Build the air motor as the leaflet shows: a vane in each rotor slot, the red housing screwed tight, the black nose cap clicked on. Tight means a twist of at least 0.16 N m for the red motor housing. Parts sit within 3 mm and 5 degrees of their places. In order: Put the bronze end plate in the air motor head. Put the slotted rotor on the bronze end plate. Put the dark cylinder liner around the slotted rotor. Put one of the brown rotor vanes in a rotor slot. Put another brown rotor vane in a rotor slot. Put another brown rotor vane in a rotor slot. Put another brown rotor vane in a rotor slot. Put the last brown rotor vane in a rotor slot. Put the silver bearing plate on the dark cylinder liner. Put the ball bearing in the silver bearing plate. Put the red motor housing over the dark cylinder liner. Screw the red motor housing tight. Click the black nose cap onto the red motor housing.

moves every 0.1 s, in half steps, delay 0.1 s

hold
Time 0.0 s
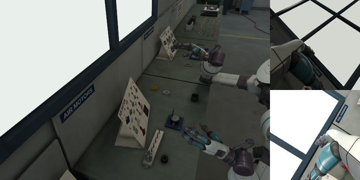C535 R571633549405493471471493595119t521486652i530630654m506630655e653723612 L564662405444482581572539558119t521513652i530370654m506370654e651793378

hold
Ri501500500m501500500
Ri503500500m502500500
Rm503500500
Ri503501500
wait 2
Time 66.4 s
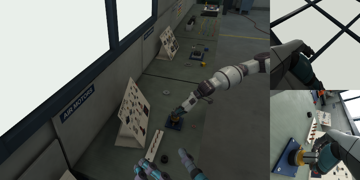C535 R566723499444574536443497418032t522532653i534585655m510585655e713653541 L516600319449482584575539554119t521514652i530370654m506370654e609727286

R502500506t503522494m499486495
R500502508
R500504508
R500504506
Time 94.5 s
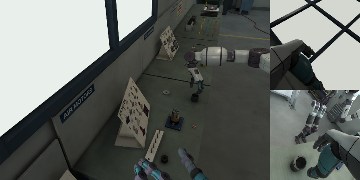C535 R613720563497600497534499406072t521512653i534604654m509604654e699646542 L516600319449482584575539554119t521514652i530370654m506370654e609727286

R513508530506494492500
hold
R500502500
hold
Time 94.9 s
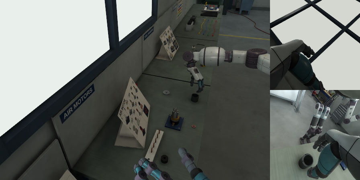C535 R615721567500600500537500407072t521512653i534604654m509604654e697646542 L516600319449482584575539554119t521514652i530370654m506370654e609727286

hold
hold
R504528493
R509554483e506510500
R509566483e502512499
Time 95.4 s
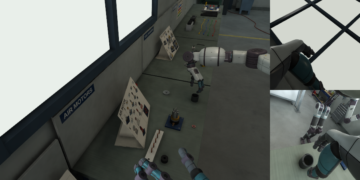C535 R616724566500600500537500407072t521512653i534604654m509604654e698647542 L516600319449482584575539554119t521513652i530370654m506370654e609727286

R503554491
R501544496500498500500
R502540499
R500530500
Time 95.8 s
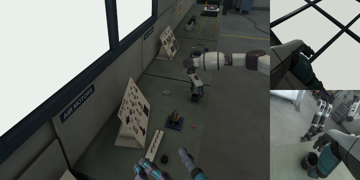C535 R617736564501600500538500407072t521512653i534604654m509604654e696650542 L516600319449482584575539554119t521514652i530370654m506370654e609727286

R500522500
R500512500
R500504500
R500500500
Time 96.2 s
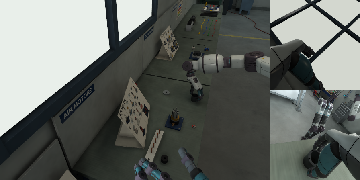C535 R617740564501600500537500407072t521512653i534604654m509604654e696652541 L516600319449482584575539554119t521513652i530370654m506370654e609727286

hold
Rt501504500i500498500m500498500
Rt501508500i500495500m500495500
Ri500495500
Ri500495500m500495500
Rt500503500i500495500m500495500
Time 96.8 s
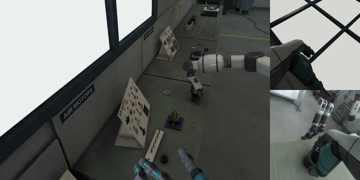C535 R617740564501600500537500407060t522518653i534599654m509599654e696652541 L516600319449482584575539554119t521513652i530370654m506370654e609727286

Rt500498500i500495500m500495500
Ri500495500m500495500
Ri500495500m500495500
Ri500495500m500495500
Ri499500500m500495500
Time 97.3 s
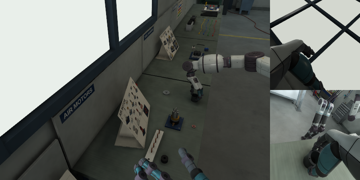C535 R617739564501600500537500407055t522517653i534592655m509592654e696652541 L516600319449482584575539554119t521514652i530370654m506370654e609727286

Rm500495500
Rt500511499i499495499m500497499
Rt501521497i499489498m499492497
Rt502529495i499486498m499489496
Rm499488496
Rt502529494i499485497m500487496
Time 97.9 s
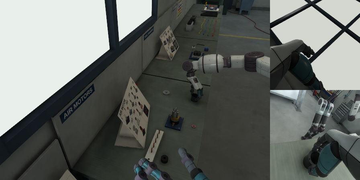C535 R617740564501600500537500407050t521519653i533590655m508589654e695652541 L516600319449482584575539554119t521513652i530370654m506370654e609727286

Rt502528495
hold
hold
R500486500500504500500
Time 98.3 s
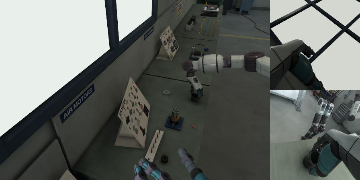C535 R617740564501600500537500407049t521519653i534590654m509589654e695652541 L516600319449482584575539554119t521514652i530370654m506370654e609727286

R499472498500510500500
R493458492501522502500
R489452484501536502500
R482450476500550500500
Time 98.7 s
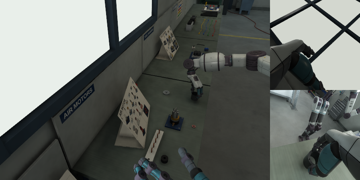C535 R616733563500600501523501403049t521519653i534590654m509589654e700649542 L516599319449482584575540554119t521514652i530370654m506370654e609727286

R474450468498560501500
R471454465499564502500e551470504
R471458465499564502500
R471460465499564502500
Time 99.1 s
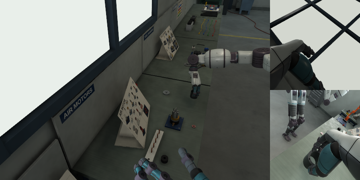C535 R610724556501600501480501402049t521519653i534590654m509589654e710644543 L516600319449482584575539554119t521513652i530370654m506370654e609727286

R471464465499566502500
R473468466499566504500
R473468466499564504500
R471468467499564504500
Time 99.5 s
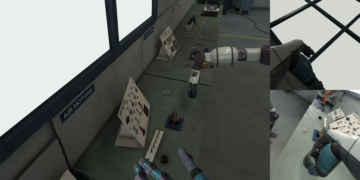C535 R604717549501600501438502422049t521519653i534590654m509589654e721639542 L516600319449482584575540553119t521513652i530370654m506370654e609727286

R471470465497566505500
R473474464499566504500
R473474466499564502500
R474474468499560504500
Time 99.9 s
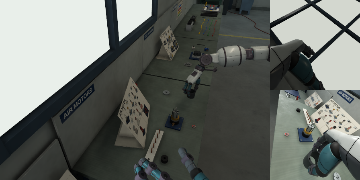C535 R599712542501600500409501458049t521519653i534590654m509589654e729634541 L516600319449482584575539554119t521513652i530370654m506370654e609727286

R474476470499558504500
R476478469501556502500
R476478469501556502500
R474478470501556502500
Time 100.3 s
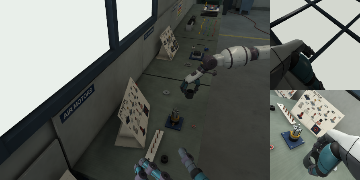C535 R594708536501600500400501498049t521519653i534590654m509589654e732633540 L516600319449482584575539554119t521513652i530370654m506370654e609727286

R474480468501558502500
R472478469501558502500
R469478467501562502500t503529495m500488497e455514509
R469478465501564502500e441516511
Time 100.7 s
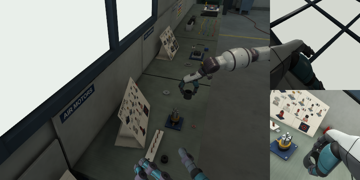C535 R589705529500600499408501540049t521519653i534590655m509589654e726635541 L516599319449482584575539554119t521514652i530370654m506370654e609727286

R469476465502564501500e426522511
R468478463502564501500e413530509
R466478462502564499500e398534507
R466480462502564499500e386534502
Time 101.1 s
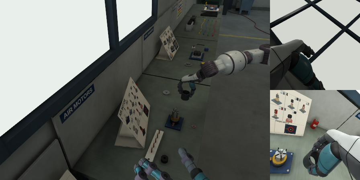C535 R583700522499600499436500577049t522520653i534590655m509589654e710641543 L516599319449482584575540554119t521513652i530370654m506370654e609727286

R465484460501564498500e379534498
R465480458502566499500e372532490
R462482457501566498500e368532483
R463486459501562498500e372526477
